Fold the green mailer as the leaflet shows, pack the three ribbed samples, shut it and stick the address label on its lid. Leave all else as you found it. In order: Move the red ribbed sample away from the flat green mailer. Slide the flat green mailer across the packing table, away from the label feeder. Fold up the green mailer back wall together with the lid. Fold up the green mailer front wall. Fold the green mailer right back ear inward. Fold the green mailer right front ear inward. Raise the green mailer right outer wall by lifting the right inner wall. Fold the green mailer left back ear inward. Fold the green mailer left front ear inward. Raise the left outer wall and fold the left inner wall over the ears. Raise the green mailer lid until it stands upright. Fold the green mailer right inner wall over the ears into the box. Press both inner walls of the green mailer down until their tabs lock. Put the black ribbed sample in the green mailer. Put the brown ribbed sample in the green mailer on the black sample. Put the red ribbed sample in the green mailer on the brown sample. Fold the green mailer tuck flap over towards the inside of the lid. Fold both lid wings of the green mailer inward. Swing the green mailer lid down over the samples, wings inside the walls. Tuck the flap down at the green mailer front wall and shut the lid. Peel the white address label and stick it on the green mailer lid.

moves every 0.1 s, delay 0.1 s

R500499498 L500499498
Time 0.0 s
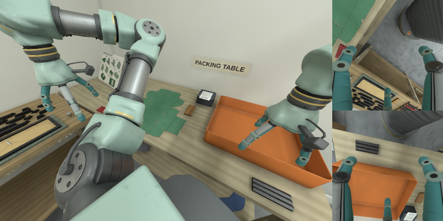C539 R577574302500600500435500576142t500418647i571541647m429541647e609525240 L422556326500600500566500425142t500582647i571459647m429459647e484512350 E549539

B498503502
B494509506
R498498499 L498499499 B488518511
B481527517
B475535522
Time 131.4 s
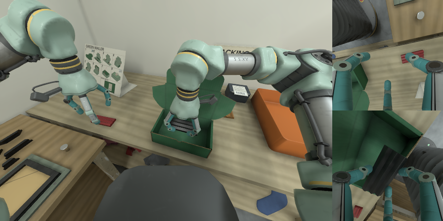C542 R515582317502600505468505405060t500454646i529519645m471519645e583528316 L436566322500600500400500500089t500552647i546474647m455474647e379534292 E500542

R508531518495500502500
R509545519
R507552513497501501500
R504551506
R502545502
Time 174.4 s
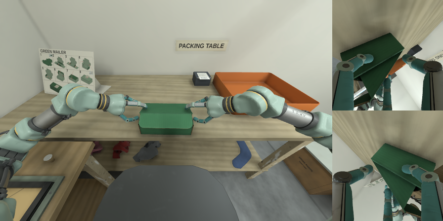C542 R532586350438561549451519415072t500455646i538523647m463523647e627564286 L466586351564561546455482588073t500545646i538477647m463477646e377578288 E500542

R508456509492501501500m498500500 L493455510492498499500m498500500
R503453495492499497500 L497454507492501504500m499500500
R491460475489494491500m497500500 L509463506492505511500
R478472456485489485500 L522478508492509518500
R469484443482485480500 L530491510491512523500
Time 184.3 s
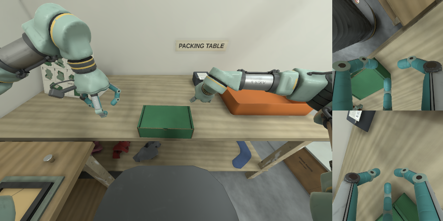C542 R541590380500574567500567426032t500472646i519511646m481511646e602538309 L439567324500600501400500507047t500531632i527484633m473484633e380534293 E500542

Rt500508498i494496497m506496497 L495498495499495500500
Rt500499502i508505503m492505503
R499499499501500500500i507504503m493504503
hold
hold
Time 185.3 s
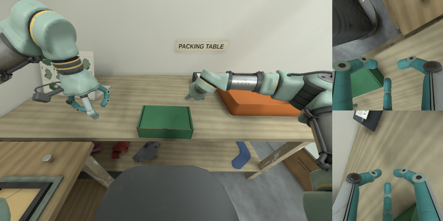C542 R539590384500572569500569428031t500476646i520512646m479512646e602539312 L438567323501600500400501499047t500531632i527484633m473484633e381535294 E500542

B511478498
hold
hold
hold
hold
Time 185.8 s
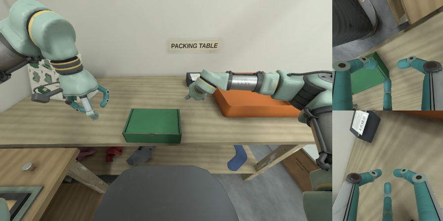C542 R537590383500572569500569428031t500476646i521512646m479512646e599539311 L436567321500600500400500499047t500531632i527484633m473484633e378535291 E500542

L505499502
hold
hold
hold
hold
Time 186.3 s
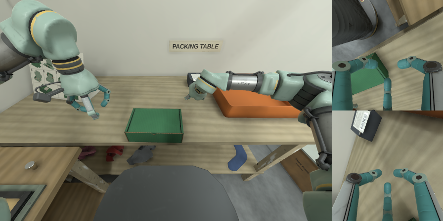C542 R538591384500572569500569428031t500476646i521512646m479512646e600539310 L437567322500600500400500499047t500531632i527484633m473484633e379535292 E500542

hold
hold
hold
R514499522505500500500
R527498545510500500500
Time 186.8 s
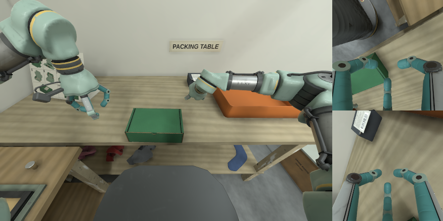C542 R538591385500572570500570428031t500476646i521512646m479512646e600540311 L437567322500600500400500499047t500531632i527484633m473484633e379535292 E500542

R540498564514500500500
R544498570515499500500
R545498571516499500500
R543497567515499500500e493524505
R532497547512500500500e491517507
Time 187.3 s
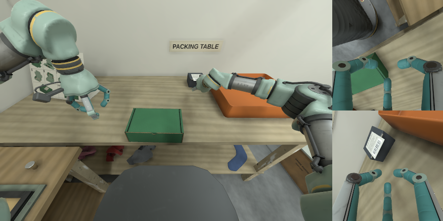C542 R555590413499557582500582443031t500476646i521512646m479512646e601550311 L437567322500600500400500499047t500531632i527484633m473484633e379535292 E500542

Re494510504
R506497508
hold
hold
hold
hold
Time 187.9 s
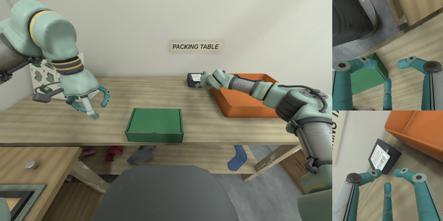C542 R559590420499551586500586449031t500476646i521512646m479512646e600552312 L437567322500600500400500499047t500531632i527484633m473484633e379535292 E500542

hold
R500497498
hold
hold
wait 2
R500510517
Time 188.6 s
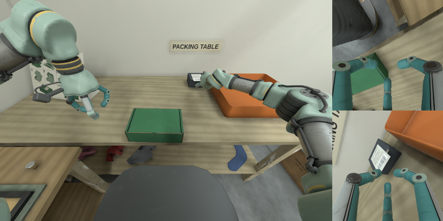C542 R559589420499551586500586449031t500476646i521512646m479512646e600552312 L437567322500600500400500499047t500531632i527484633m473484633e379535292 E500542

R500519535500499500500
R499520543
R499512539
R500503525
hold
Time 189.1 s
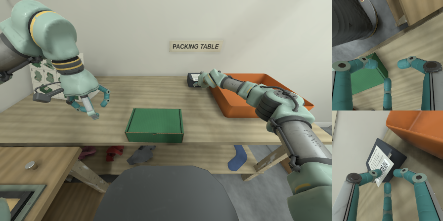C542 R559595434498552585501585448031t500476646i521512646m479512646e586557318 L437567322500600500400500499047t500531632i527484633m473484633e379535292 E500542

hold
R500498499
hold
hold
Rt500504500i497498500m504498500
hold
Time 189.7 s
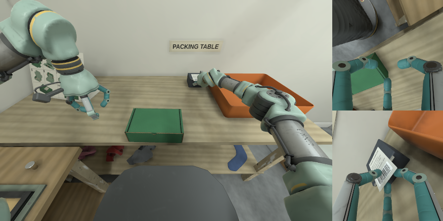C542 R559595435499552586501586448030t500477646i520511646m480512646e585558319 L437567322500600500400500499047t500531632i527484633m473484633e379535292 E500542

Rt500504500i496498500m504498500
Rt500504500i496498500m504498500
Rt500504500i496498500m504498500
Rt500504500i496498500m504498500
Rt500504500i496498500m504497500
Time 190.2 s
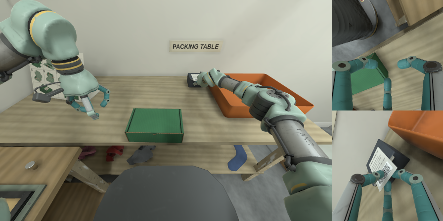C542 R559595435499552586501586448017t500484646i514508646m486508646e585558319 L437567322500600500400500499047t500531632i527484633m473484633e379535292 E500542

Rt500504500i496498500m504497500
Rt500504500i496498500m504497500
Rt500504500i496498500m504498500
Rt500499500i496498500m505498500
Rt500499500i496497500m505497500
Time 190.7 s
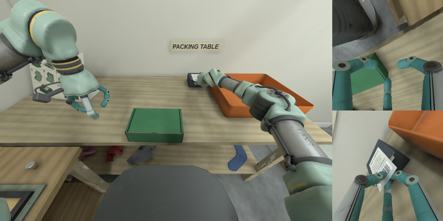C542 R559595435499552586501586448006t500488647i509506647m491505647e585558319 L437567322500600500400500499047t500531632i527484633m473484633e379535292 E500542

Ri496497500m505497500
Ri495497500
Rt500509496i489494493m511493492
Rt500518490i479488483m522487482
Rt500523486i473486476m528485475
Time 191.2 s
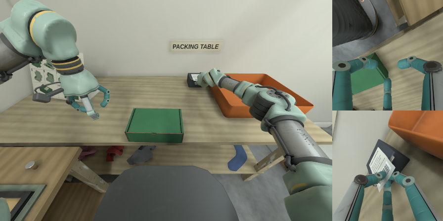C542 R559595435499551586501586449000t500488646i506502646m495501646e585558319 L437567322500600500400500499047t500531632i527484633m473484633e379535292 E500542

Rt500519489i478489482m523488481
hold
hold
R500494497
R500483497
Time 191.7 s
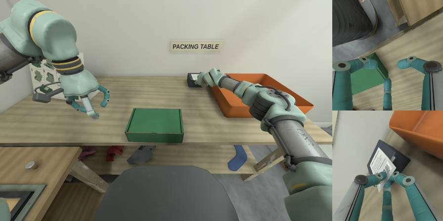C542 R559594436499551586501586449000t500489646i505501645m495501646e585557319 L437567322500600500400500499047t500531632i527484633m473484633e379535292 E500542

R500472497
R500465496i478489482m523489481
R500461496t500519488i476489481m525488480
R500462498t500520488i476488480m525487479
R500462499t500521487i475488479m526487478
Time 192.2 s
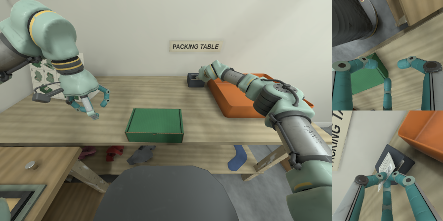C542 R559581435499552586500586448000t500490645i505501645m495501645e585550319 L437567322500600500400500499047t500531632i527484633m473484633e379535292 E500542

R500463499i474487478m527486477
R490467488499500500500t500522486i473487477m528486476 L500499503500505500500
R474476469497501500500 L499499510500515500500
R458484451495501500500e513475491 L498500518500524500500
R448489439494501500500e510472491 L497500523500531500500
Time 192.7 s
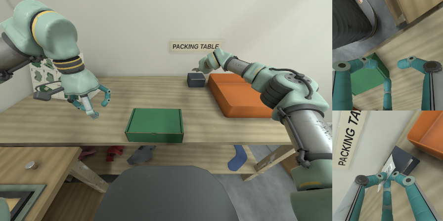C542 R552571428499554584500584446000t500490645i505501645m495501645e588541317 L436567325500600500401500512047t500531632i527484633m473484633e380534292 E500542

R445491434494501500500e503470493 L497501525501534500500
R443492432494501500500 L497501526501535500500
R442492432493501500500 L497500526501535500500
R441491431493501500500 L497500526501535501500
R441491431493501500500 L497500526501535501500
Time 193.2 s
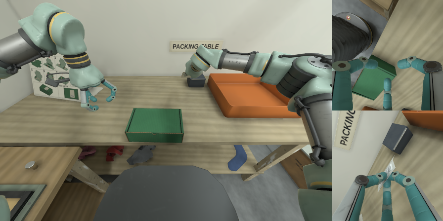C542 R529567401500561579500579439000t500490645i505501645m495501645e587528314 L435568336500600500418500558047t500531632i527484633m473484633e383530294 E500542

R441490431493500500500 L497501526501535500500
R441490431493500500500 L497501526500535500500
R441490432493500500500 L497501526500535500500
R442491432493501500500 L497500526501535500500
R443491432493501500500 L497500526501535500500
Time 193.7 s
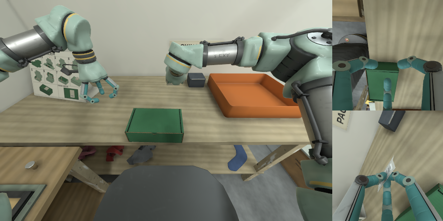C542 R502564370501568573499573432000t500490645i505501645m495501645e573516314 L433568348500600500460501592047t500531632i527484633m473484633e387527297 E500542

R443490431493501500500 L497500526501535500500
R443489431493501500500 L497500526501535501500
R450491439494501500500 L498500523501530501500
R468494459 L499499515501520501500
R485496480497500500500 L500499507500510500500
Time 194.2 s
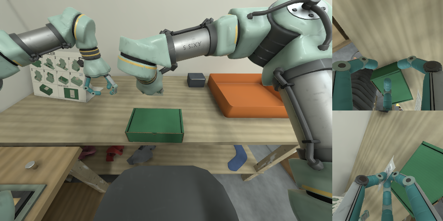C542 R483561347502573568498568427000t500490645i505501645m495501645e552507311 L432569357500600500499500600047t500531632i527484633m473484633e393524301 E500542

hold
hold
R501499499
hold
hold
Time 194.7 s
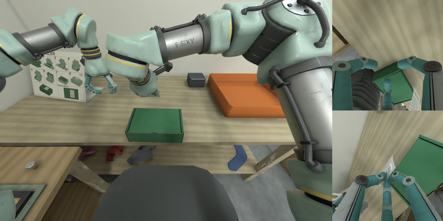C542 R482561346502575566499566425000t500490645i505501645m495501645e550506311 L432569358500600500502500600047t500531632i527484633m473484633e393524301 E500542

L501499498
R502499499 L502499498
hold
hold
hold
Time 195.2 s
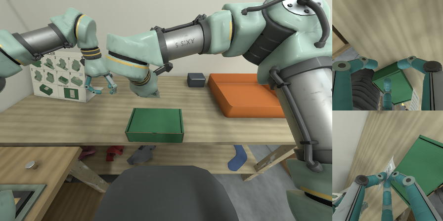C542 R482561346501575566499566425000t500490645i505501645m495501645e551507311 L432569358500600500502500600047t500531632i527484633m473484633e393524301 E500542

hold
B494495500
B484486500
B474478500
B470475499
R503497496501500501500 B475479499
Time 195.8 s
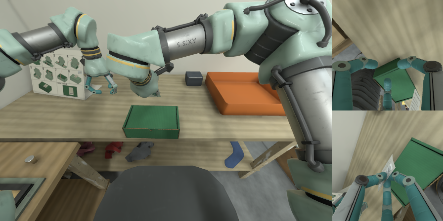C542 R483560345501575567498567425000t500490645i505501645m495501645e552506311 L433569357500600500502500600047t500531632i527484633m473484633e393524300 E500542

R499500500 B487489500
hold
hold
hold
R502496495
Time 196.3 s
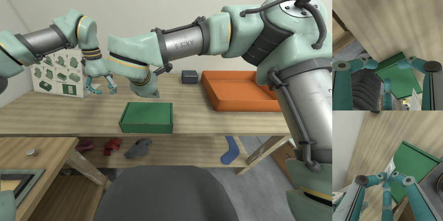C542 R482562346502575566499566425000t500490645i505501645m495501645e552507310 L432570358500600499502501600047t500531632i527484633m473484633e394524300 E500542

hold
hold
hold
hold
hold
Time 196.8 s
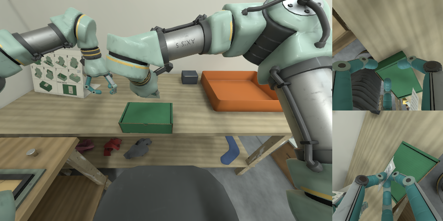C542 R482561346501575567498567425000t500490645i505501645m495501645e551507311 L432569358500600500502500600047t500531632i527484633m473484633e393524301 E500542

hold
hold
hold
R503518505 L506510501
R504537511 L511521503
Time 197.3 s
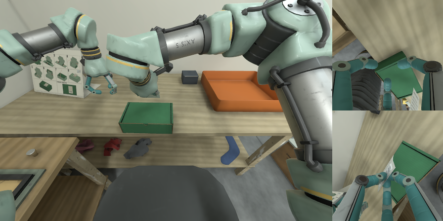C542 R482563347501574567498567426000t500490645i505501645m495501645e551507312 L433571358500600500502500600047t500531632i527484633m473484633e393525301 E500542

R505545509501501500500 L518525503500501500500
R504539501 L523519501
R501530490503500500500 L526513499
R500525482504500500500 L527510497
R500524480506500500500 L528510497
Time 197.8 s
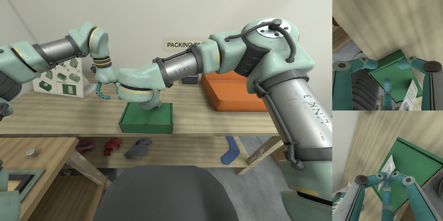C542 R483577346502573569498569427000t500490645i505501645m495501645e549516316 L441578359500600500503500600047t500531632i527484633m473484633e396529305 E500542

R500525481507500500500e483505501 L528510498
R500526484507500500500e480502499 L528510499
R500526487507499500500e478499497 L529510498
R501518491 L540512497
L552514496
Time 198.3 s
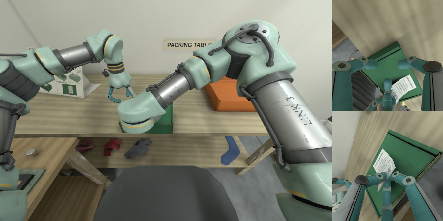C542 R483588341501566575498575434000t500490645i505501645m495501645e541516315 L453583358500600500503500600047t500531632i527484633m473484633e403533310 E500542

R502502498 L562516496
L565517495
L561518495
L553520494
L536521495
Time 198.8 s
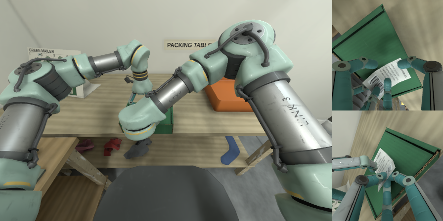C542 R483589340501566575498575434000t500490645i505501645m495501645e540516315 L479592357500600500503500600047t500531632i527484633m473484633e419537318 E500542

L520521496
L508515497
hold
hold
Li501499502m497500502
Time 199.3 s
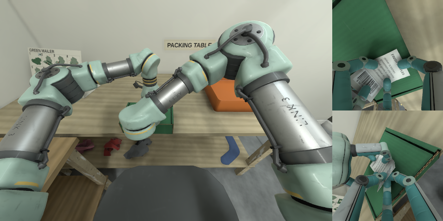C542 R483589341501566575498575434000t500491645i505502645m495501646e540517316 L482595356500600500503500600045t500531632i527485631m475484631e423540320 E500542

hold
Li501498503m496500503
R501499499500500500500 Lt500501501
Lm495500503
Li501497503
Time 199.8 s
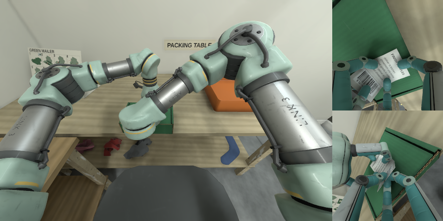C542 R483590341501566575498575434000t500491645i505502645m495501646e540517316 L482595356500600500503500600045t500531632i527485631m475484631e422540320 E500542

Li501497504m494500504
Rt500519488i476487480m525486479 Lm494499504
Rt500509495i488494492m512493492
Rt500499500i501500500m499500500 Lm494499504
R501497499t500498500i502501500m497501500 Lt500501502i502497504
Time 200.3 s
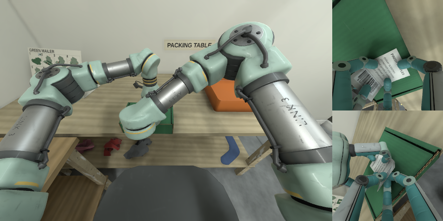C542 R483590341502566575498575434000t500489646i507503646m494503646e541517316 L482595356500600500503500600046t500531632i527485632m473485633e422540320 E500542

Rt500497500i503501500m496501500 Lm494499503
Rt500496499i504501499m495501499 Lt500502502i502496503
Rt500495500i507503500m490504500
Rt500497501i508504501m489505501 Lm494498502
Ri507504501m489505501
